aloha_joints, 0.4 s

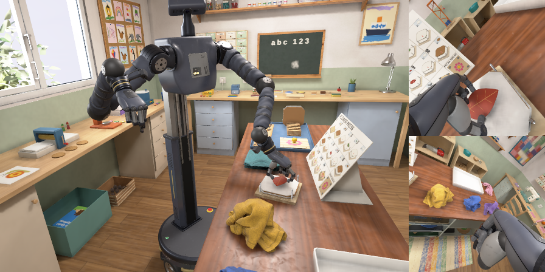R joints -25 49 55 125 68 -90 0, 342 -503 370, 1 0 -100, 100 0 1, 0, tips 21 44 80, 17 48 125, 6 43 74, -10 40 66, -22 39 60. L joints 60 4 -108 59 30 -62 105, 578 10 49, 0 1 -100, -95 -32 0, 36, tips 15 -12 112, 15 -81 113, 6 -45 63, -10 -42 56, -22 -42 51. Torso joints 874. Base. Camera 1089 -900 629, -69 64 -34, 69 73 -5
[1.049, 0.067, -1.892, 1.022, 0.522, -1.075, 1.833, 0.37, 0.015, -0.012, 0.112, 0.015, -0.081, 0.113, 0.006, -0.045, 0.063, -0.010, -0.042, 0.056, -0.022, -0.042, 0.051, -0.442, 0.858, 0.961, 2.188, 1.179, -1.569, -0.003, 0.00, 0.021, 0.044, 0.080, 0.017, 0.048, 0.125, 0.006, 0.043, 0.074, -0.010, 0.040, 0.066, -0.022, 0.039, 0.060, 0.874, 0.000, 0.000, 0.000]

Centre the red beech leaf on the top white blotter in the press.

[1.022, 0.038, -1.892, 0.963, 0.510, -1.054, 1.831, 0.22, 0.015, -0.017, 0.111, 0.016, -0.077, 0.113, 0.006, -0.045, 0.063, -0.011, -0.042, 0.057, -0.022, -0.042, 0.051, -0.445, 0.852, 0.969, 2.182, 1.183, -1.570, -0.015, 0.00, 0.021, 0.044, 0.080, 0.017, 0.048, 0.125, 0.006, 0.044, 0.074, -0.010, 0.040, 0.067, -0.022, 0.039, 0.060, 0.874, 0.000, 0.000, 0.000]
